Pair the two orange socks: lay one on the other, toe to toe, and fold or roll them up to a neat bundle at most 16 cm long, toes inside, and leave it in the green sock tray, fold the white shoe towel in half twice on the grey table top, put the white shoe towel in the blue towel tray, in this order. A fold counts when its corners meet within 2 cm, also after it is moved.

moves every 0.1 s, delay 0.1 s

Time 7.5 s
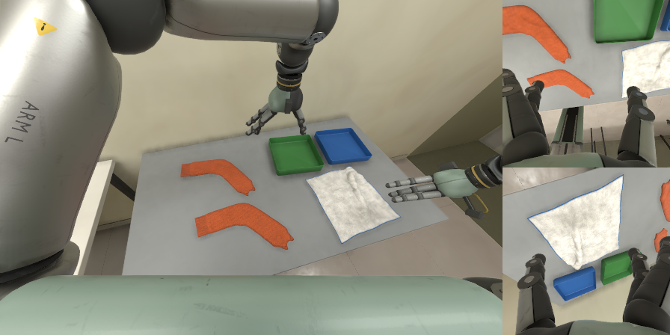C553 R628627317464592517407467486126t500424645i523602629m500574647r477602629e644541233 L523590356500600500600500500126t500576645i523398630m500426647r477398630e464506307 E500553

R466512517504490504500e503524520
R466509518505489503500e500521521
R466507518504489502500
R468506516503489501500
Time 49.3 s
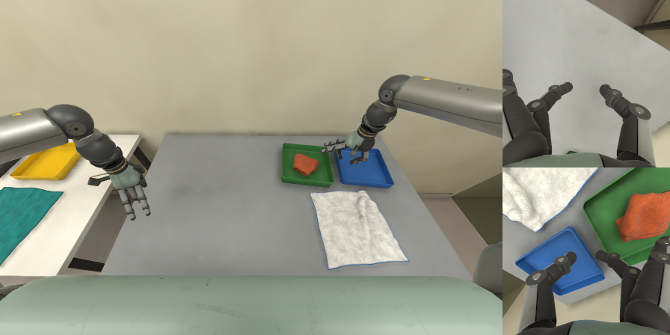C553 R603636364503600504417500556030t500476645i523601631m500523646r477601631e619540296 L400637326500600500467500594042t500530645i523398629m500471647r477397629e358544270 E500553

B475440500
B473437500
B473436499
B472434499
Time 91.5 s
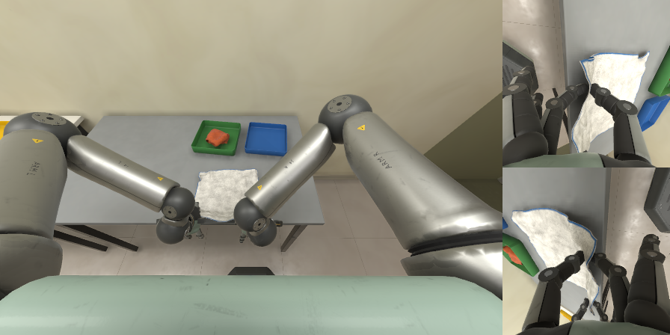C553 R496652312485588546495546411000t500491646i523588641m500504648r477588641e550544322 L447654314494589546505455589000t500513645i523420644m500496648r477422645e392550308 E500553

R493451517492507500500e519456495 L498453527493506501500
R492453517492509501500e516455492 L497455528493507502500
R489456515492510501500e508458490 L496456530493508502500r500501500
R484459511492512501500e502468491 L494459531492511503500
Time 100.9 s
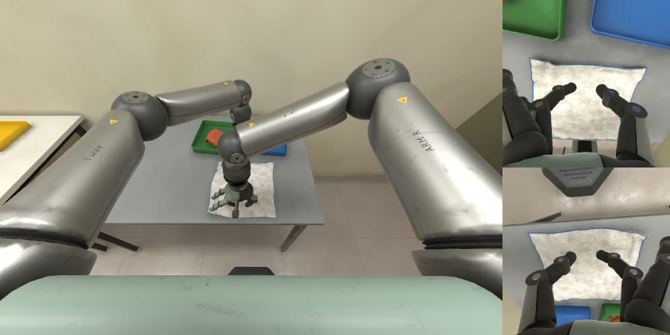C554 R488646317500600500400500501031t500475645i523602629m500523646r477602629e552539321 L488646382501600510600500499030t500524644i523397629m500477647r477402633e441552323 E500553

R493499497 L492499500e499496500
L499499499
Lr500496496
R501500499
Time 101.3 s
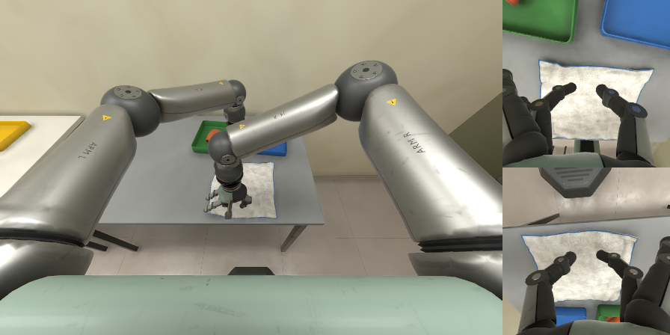C553 R485646316500600500400500501031t500475645i523602629m500523646r477602629e550540321 L485646383500600509600500499030t500524644i523397629m500477647r477402633e440551323 E500553

hold
hold
R501500499 Lr500496496
L501499498
hold
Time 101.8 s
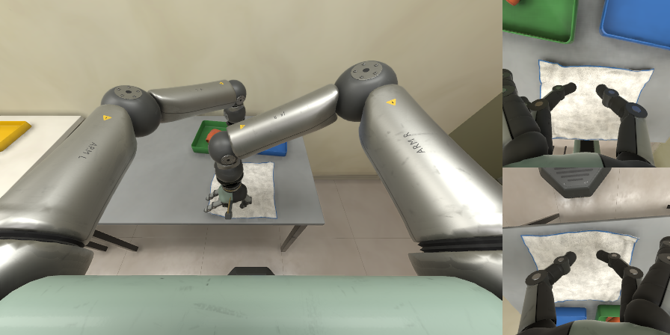C553 R485646316500600500400500501031t500475645i523602629m500523646r477602629e550540321 L485646383500600509600500499030t500524644i523397629m500477647r477402634e440551323 E500553

hold
Lr500496496
R498501501500497500500
R495503503500494500500
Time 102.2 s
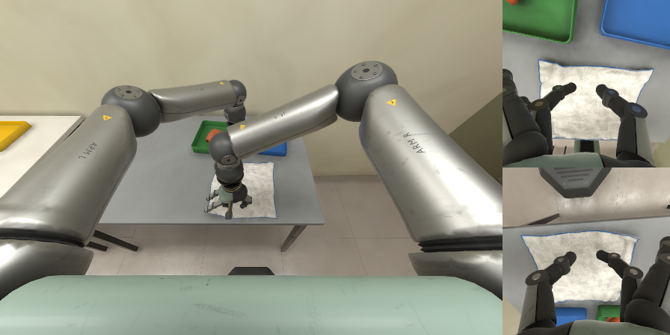C553 R485646317500600500400500499031t500475645i523602629m500523646r477602629e550540321 L486646383500600509600500499030t500524644i523397629m500477647r477403634e440551323 E500553

R491506505500490500500
R487509507500486500500 Lr500496497
R485511508500483500500
R484511509500482500500
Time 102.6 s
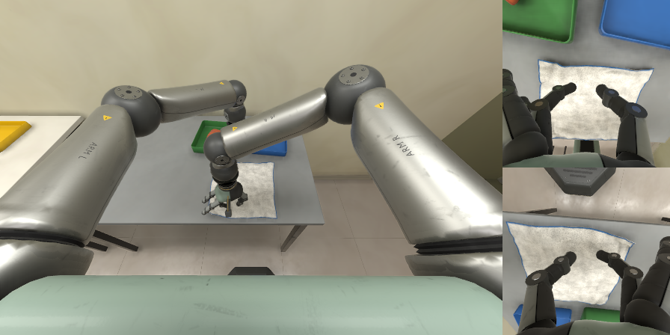C554 R480650320500600500402500479031t500475645i523602629m500523646r477602629e544542320 L486646383500600509600500499030t500524644i523397629m500477647r477402633e440551323 E500553

R484511509500482501500 Lr500496496
R484511509500482501500e479502495
R484511509501482500500 Lr500496497
R484511509501481500500 Lr500498498
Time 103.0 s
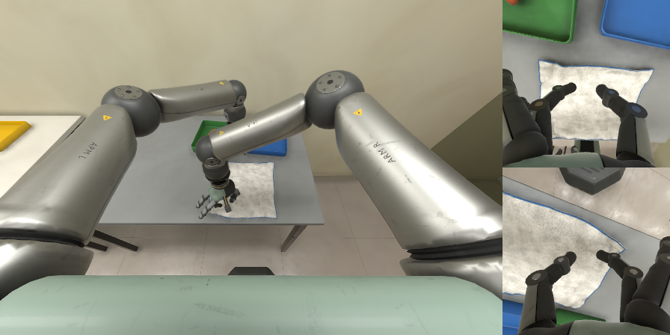C554 R474655324500600499410500457031t500475645i523602629m500523646r477602629e537543319 L486646383500600509600500499030t500524644i523397629m500477647r477401632e440551323 E500553

R484512509500482501500e484512496 Lr500497497
R485512509500483501500e487519497
R487515505500486500500e488523496
R489517500500490500500e488525496
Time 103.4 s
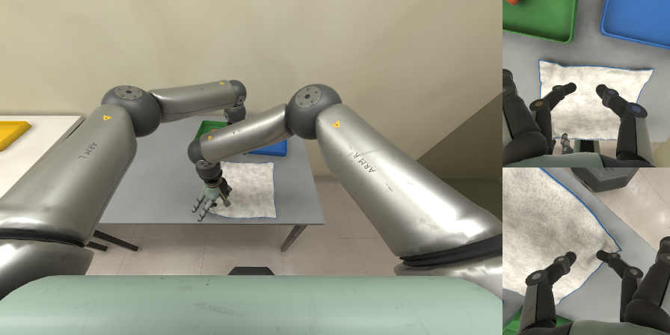C553 R466661329500600499426500433031t500475645i523602629m500523646r477602629e528549317 L486645383500600509600500499030t500524644i523397629m500477647r477398629e440550323 E500553

R490516495e491525496
R491511492501499501500e494521497
R491508488e492515497
R491502489e492506496
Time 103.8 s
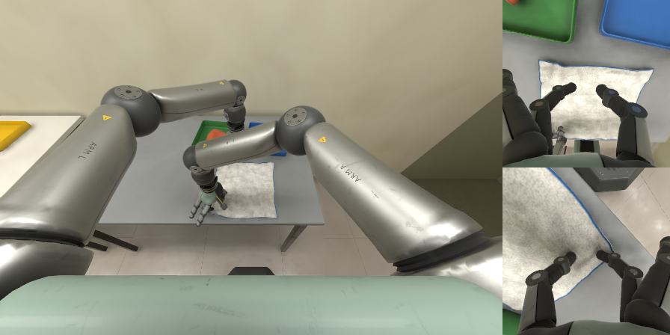C553 R462667326500600499429500430031t500475645i523602629m500523646r477602629e525558315 L486646383500600509600500499030t500524644i523397629m500477647r477398629e440551323 E500553

R492500491e492504497
R495500493
hold
hold
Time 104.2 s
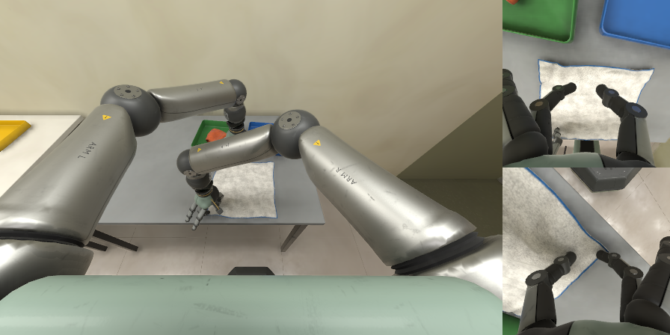C553 R459667323500600500429500430031t500475645i523602629m500523646r477602629e523558314 L486645383500600509600500499030t500524644i523397629m500477647r477398629e440550323 E500553

hold
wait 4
R502499498
hold
R501499499
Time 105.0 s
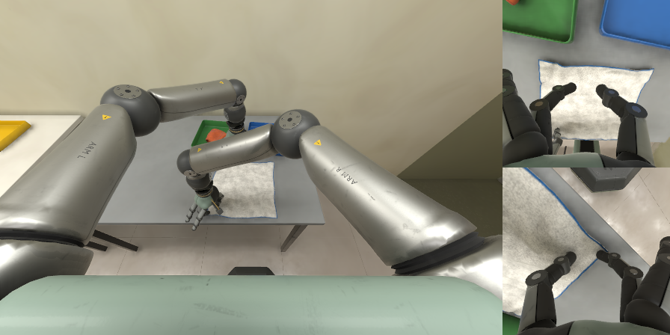C553 R459667323500600500429499430031t500475645i523602629m500523646r477602629e523558314 L486645383500600509600500499030t500524644i523397629m500477647r477398629e440550323 E500553

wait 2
R501500499
R501501499
R501501499
R500501499
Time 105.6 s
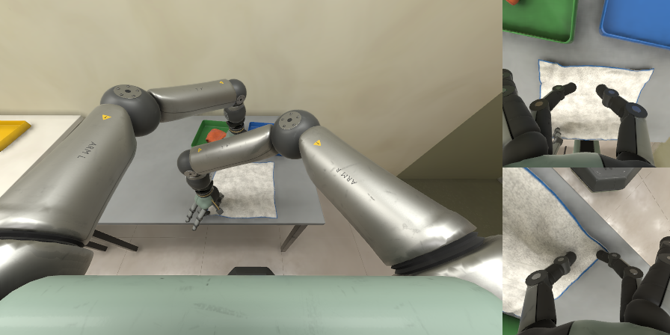C553 R459668323500600500429500430031t500475645i523602629m500523646r477602629e523559314 L486645383500600509600500499030t500524644i523397629m500477647r477398629e440550323 E500553

R500501499
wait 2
Rt500498500m500502500
R501500498t500495500m500504500
R500501498t500495500
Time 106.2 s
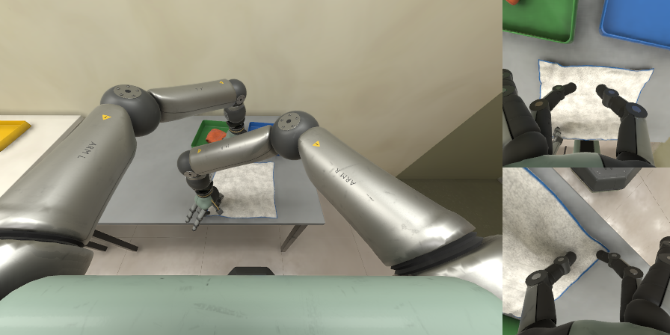C553 R459668323500600500429500430031t500475645i523602629m500524646r477602629e523559314 L486645383500600509600500499030t500524644i523397629m500477647r477398629e440551323 E500553

R499500497t500495500
hold
R500501498t500497500
hold
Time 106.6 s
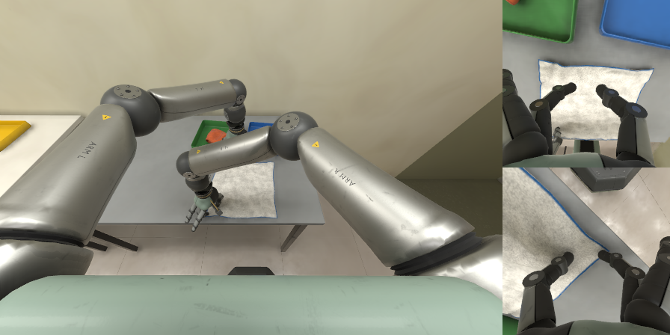C553 R459668322500600500429500430038t500471644i523602629m500526646r477602629e522559314 L486645383500600509600500499030t500524644i523397629m500477647r477398629e440551323 E500553

Rm500502501
Rm500500501
Rt500504500i500498502m500494499r500498502
Rt500508499i500495504m500488497r500495504
Rt500509498i500494505m500487496r500494505
Rt500506499i500494505m500493498r500494505
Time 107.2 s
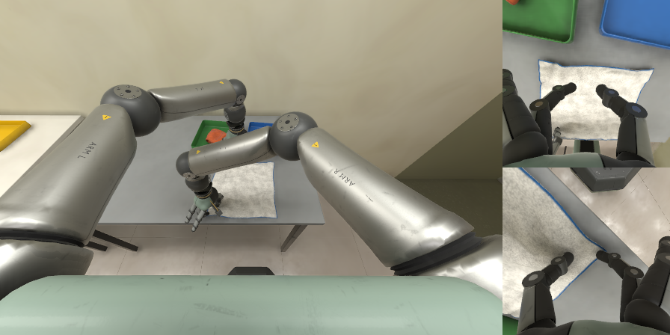C553 R459668322500600500429500430027t500474644i523599632m500518645r477599632e522559314 L486645383500600509600500499030t500524644i523397629m500477647r477398629e440551323 E500553

R501500499500500500500i500494505m500499501r500494505
R501496499t500503500i500493505m500500501r500493505
R501489499t500501501i500493504m500501502r500493504
R504481499500502500500i500495503m500501501r500495503
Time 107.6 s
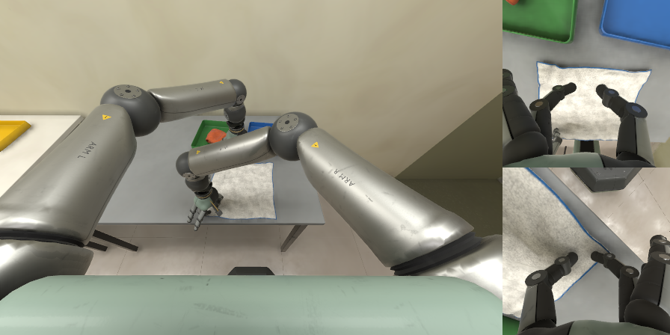C553 R459667322500600500429500430018t500479643i523592637m500515644r477592637e523558314 L486645383500600509600500499030t500524644i523397629m500477647r477398629e440550323 E500553

R509475498500506500500t500496502i500511492m500508502r500511492
R514476497500510500500t500497501i500511492r500511492
R512486498500508500500i500511492r500511492
hold
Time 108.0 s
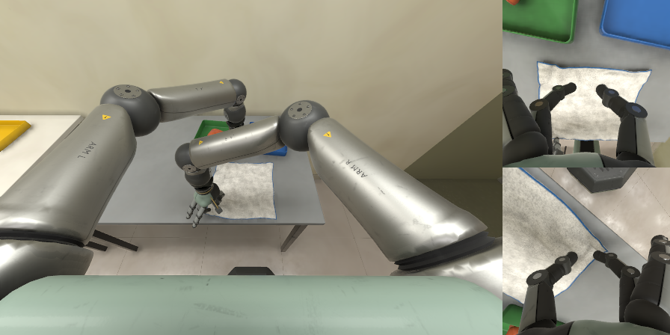C553 R463658322500600500422500437027t500476645i523599633m500521646r477599633e529554317 L486645383500600509600500499030t500524644i523397629m500477647r477398629e440550323 E500553

hold
R497501499500498500500
R496501499500497500500
R506496498500504500500
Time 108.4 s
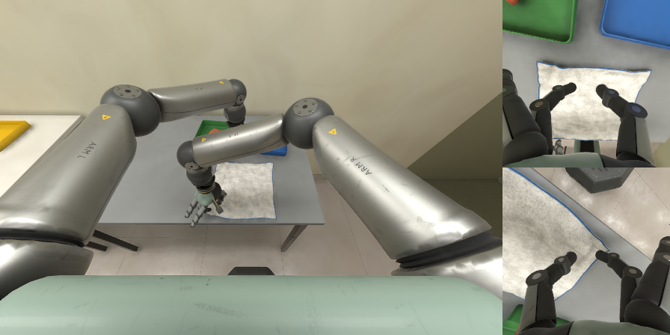C554 R462658322500600500423499437029t500476645i523602629m500522646r477602629e528554316 L486645383500600509600500499030t500524644i523397629m500477647r477398629e440550323 E500553

R518490496500513500500
R525488496500517500500
R526488496500518500500
R525488495500518500500e524491507
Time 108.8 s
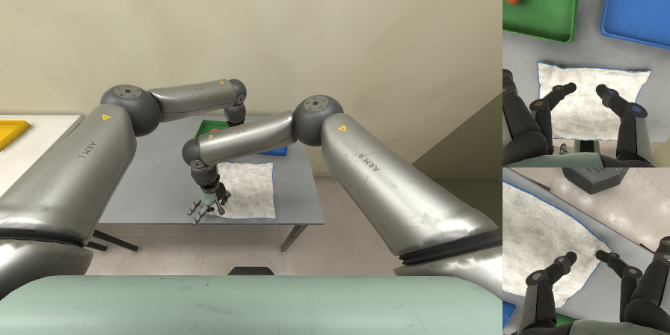C553 R468655321500600500414499449029t500476645i523602629m500522646r477602629e535553319 L486645383500600509600500499030t500524644i523397629m500477647r477398629e440550323 E500553

R524488495500518500500e521485505 Le503502500
R525489495500518499500e522486505
R524489495500518499500e520486503
R524489495500517500500e521486502
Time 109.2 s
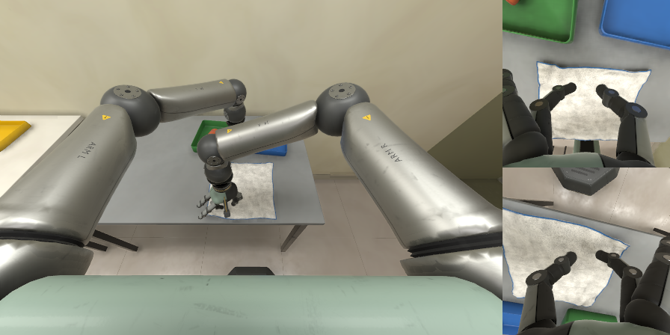C553 R480650319500600500402500478029t500476645i523602629m500522646r477602629e547547321 L486646383500600509600500499030t500524644i523397629m500477647r477398629e440551323 E500553

R522490495500516500500e522490502
R517492496500512500500e516494501
R511495497500507499500e510498501
R505497499500503499500
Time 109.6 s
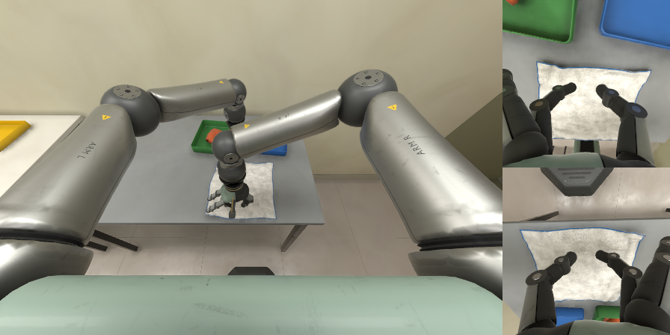C554 R488646317499600500400499499029t500476645i523602629m500522646r477602629e554543322 L486645383500600509600500499030t500524644i523397629m500477647r477398629e440551323 E500553

hold
R500499499500500500500
hold
R500500499 L501500498
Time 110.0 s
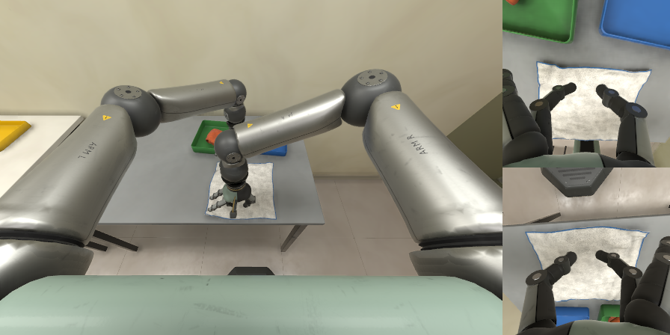C554 R489646317500600500400500500029t500476645i523602629m500522646r477602629e555543322 L486646383500600509600500499030t500524644i523397629m500477647r477398629e440551323 E500553

R499506498500501500500 L504506498
R499514498 L507514497500501500500
R499520498500502500500 L508520497500502500500
R499522499 L507524497
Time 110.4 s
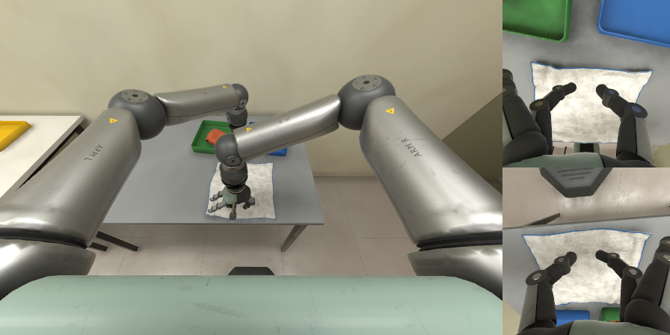C553 R488652317500600500400500502029t500476645i523602629m500522646r477602629e553547322 L488651382501600509600500497030t500524644i523397629m500477647r477398629e443554323 E500553

R498524498500502500500 L506525497500501500500
R499524498 L506525496500502500500
R499523498500502501500 L505524497
R499521498 L504522498500501500500
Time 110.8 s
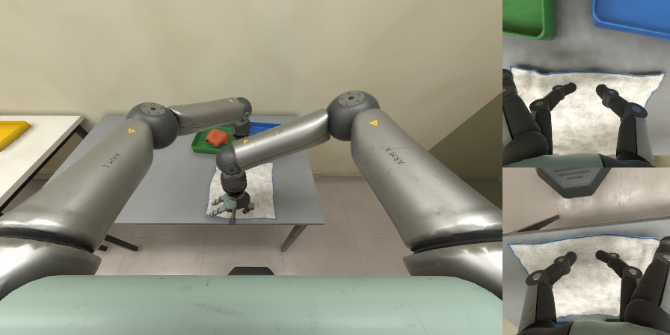C554 R488662317500600500400500505029t500476645i523602629m500522646r477602629e551555322 L491662381501600509600500495030t500524644i523397629m500477647r477398629e448561322 E500553

R500516500500501500500 L502517498
R500511499 L501511498
R500506499 L499506498
R500503498 L500503499
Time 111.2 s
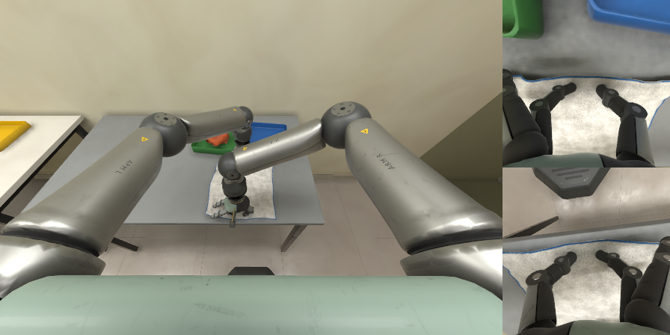C554 R487668317500600500400500506029t500476645i523602629m500522646r477602629e550559321 L491668381501600508600500495030t500524644i523397629m500477646r477398629e450565321 E500553

R500502499 Lt500500501
R501502500
hold
Rm500501500 Lt500501501
hold
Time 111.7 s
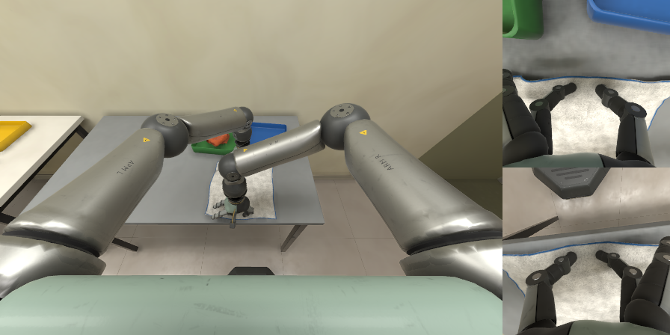C553 R487669317500600500400500506029t500476644i523602629m500523646r477602629e550560322 L491668382501600509600500495029t500524645i523397629m500477646r477398629e451565321 E500553

Rt500499501 Lt500502501m500500501
R500501500t500500501m500499501 Lt500499501m500501501
Rt500504500m500496500 Lt500496500m500504500
Lt500495500m500505500
Rt500505500m500495500 Lt500495500m500505500
Rt500504500m500496500 Lt500495500m500505500
Rt500504500m500496500 Lt500495500m500504500
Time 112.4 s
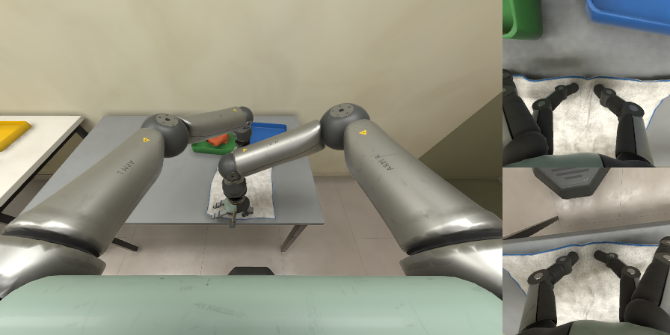C553 R487668317500600500400500506022t500479645i523602629m500519646r477602629e550560322 L491668382501600509600499495021t500520645i523397629m500481646r477398629e451565321 E500553

Rt500504500m500496500 Lt500496500m500504500
Rt500504500m500496500 Lt500496500m500504500
Rm500496500 Lt500496500m500504500
Rt500504501m500496501 Lm500504500
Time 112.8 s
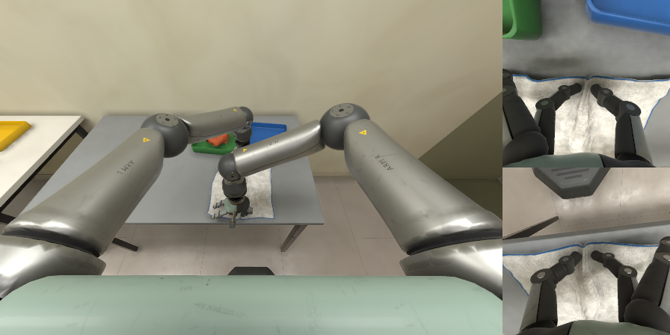C553 R487669317500600500400500506012t500484644i523602629m500514646r477602629e550560322 L491668382501600509600499495010t500515644i523397629m500487646r477398629e451565321 E500553

Rm500496501 Lt500496501m500504501
Rt500504500m500496500 Lm500504501
Rt500505500m500495500 Lt500497501m500504501
Rm500495500 Lt500496500m500505500
